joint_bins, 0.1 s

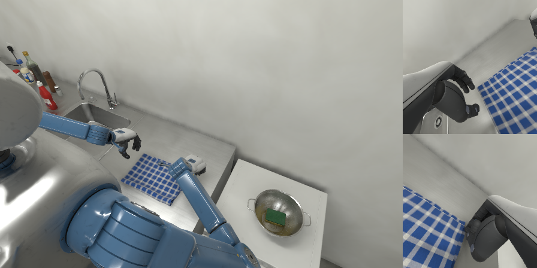R joints 21 33 -56 114 1 -76 62, 609 -99 87, 4 1 -100, 100 -1 4, 0, tips 30 62 114, 24 72 178, 9 62 106, -14 57 94, -31 55 85. L joints 48 62 -86 132 14 -72 84, 540 232 173, 2 0 -100, -100 0 -2, 45, tips 22 -34 176, 34 -99 178, 9 -100 178, -14 -57 94, -30 -55 85. Torso joints 637. Camera -10 -437 1149, 63 29 -72, 45 -89 3

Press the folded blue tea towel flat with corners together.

129 128 129 130 129 126 127 0 128 128 128 128 125 127 128 128 128 128 128 128 128 128 128 128 128 128 128 128 128 128 83 128 128 128 128 128 128 128 128 128 128 128 128 128 128 128 128
